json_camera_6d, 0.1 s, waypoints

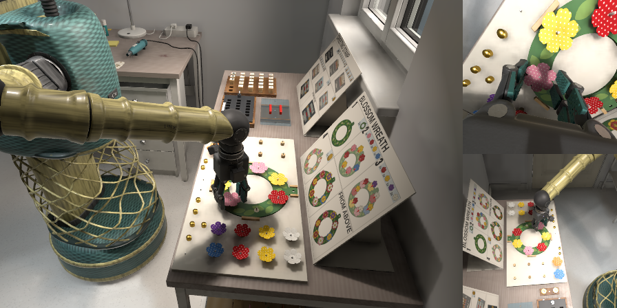R -2 119 901, -1 79 61, 91 -25 33, 55. Camera 694, 0 -79 -61
{"arm": {"position": [-0.002, 0.119, 0.901], "rotation": [-0.415, -0.561, 0.716, 0.910, -0.247, 0.334], "gripper": 0.055}}

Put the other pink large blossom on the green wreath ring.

{"arm": {"position": [-0.003, 0.123, 0.904], "rotation": [-0.415, -0.561, 0.716, 0.910, -0.247, 0.334], "gripper": 0.053}}
